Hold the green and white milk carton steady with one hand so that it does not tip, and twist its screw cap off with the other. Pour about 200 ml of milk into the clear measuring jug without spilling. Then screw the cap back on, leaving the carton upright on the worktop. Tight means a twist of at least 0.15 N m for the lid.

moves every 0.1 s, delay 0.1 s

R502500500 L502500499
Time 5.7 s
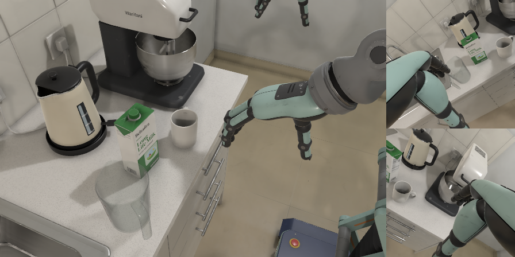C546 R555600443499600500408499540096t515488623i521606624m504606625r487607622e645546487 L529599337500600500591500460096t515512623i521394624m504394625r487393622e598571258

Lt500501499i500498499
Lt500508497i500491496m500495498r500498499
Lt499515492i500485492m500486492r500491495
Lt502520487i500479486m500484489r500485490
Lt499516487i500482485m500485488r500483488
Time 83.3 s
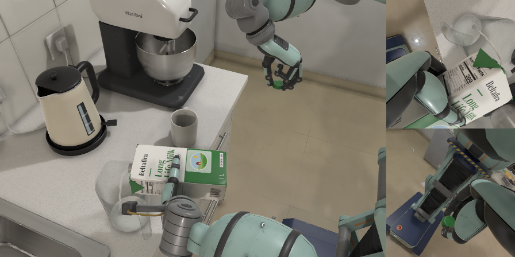C546 R552628414500600500597500474018t515529624i524562625m505563625r490543556e600580454 L491646355502511599507401511053t513499626i521430626m504430626r487430623e570599274

hold
hold
hold
hold
hold
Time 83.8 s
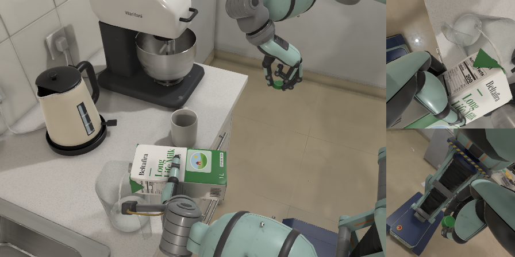C546 R552628414500600500597500474018t515529624i524562625m505563625r490543556e600580454 L491646355502511599507401511053t513499626i521430626m504430626r487430623e570599274

hold
hold
hold
L503497499500500499500
hold
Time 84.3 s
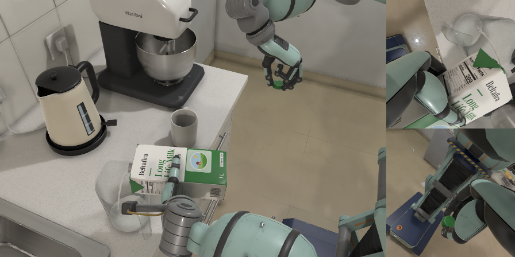C546 R552628414500600500597500474018t515529624i524562625m505563625r490543556e600580454 L491646355502511599507401511053t513499626i521430626m504430626r487430623e570599274

L502497499500500499500
hold
L503497500500500499500
hold
L503497500500500499500
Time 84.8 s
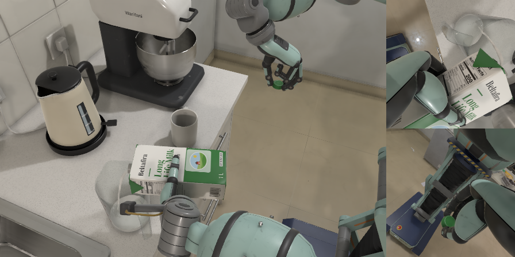C546 R552628414500600500597500474018t515529624i524562625m505563625r490543556e600580454 L491646355503511599505401511053t514499626i521430626m504430626r487430623e569599274

Rt501526490m500486494 L503497499
hold
hold
hold
hold
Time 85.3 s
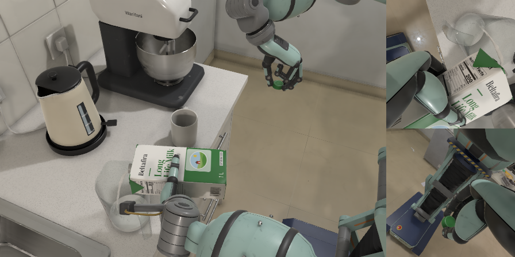C546 R552628414500600500597500474018t513529624i524562625m506563625r490543556e600580454 L491646355503511599505401511053t514499626i521430626m504430626r487430623e569599274

hold
hold
hold
hold
hold
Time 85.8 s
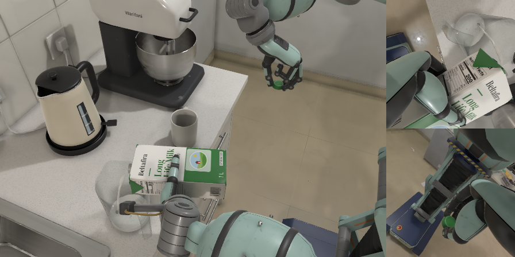C546 R552628414500600500597500474018t512529624i524561625m506563625r490543556e600580454 L491646355503511599505401511053t514499626i521430626m504430626r487430623e569599274

Rt504526490m500485493 L503497501
L504496501499500499500
hold
L503497500
hold
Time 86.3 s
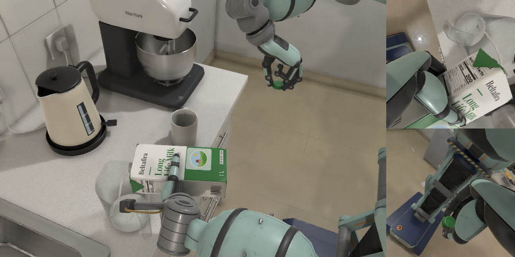C546 R552628414500600500597500474019t513529624i524562625m506563625r490543556e600580454 L491645356503512599504401512053t514499626i521430626m504430626r487430623e569598274

hold
Rt505527490
L503497499500500499500
hold
hold
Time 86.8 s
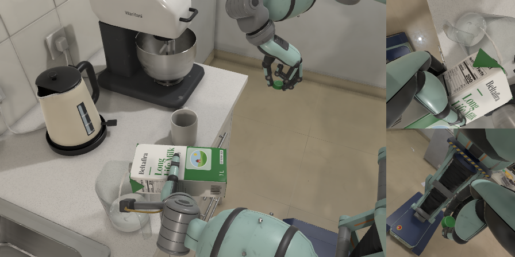C546 R552628414500600500597500474019t514529624i524562625m506563625r490543556e600580454 L491645356503512599503401512053t514499626i521430626m504430626r487430623e569598274

hold
hold
hold
hold
hold
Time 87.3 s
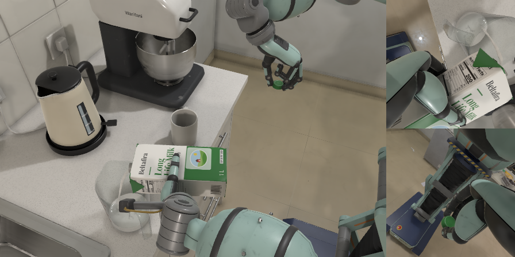C546 R552628414500600500597500474019t514529624i524562625m506563625r490543556e600580454 L491645356503512599503401512053t514499626i521430626m504430626r487430623e569598274

hold
hold
hold
hold
hold
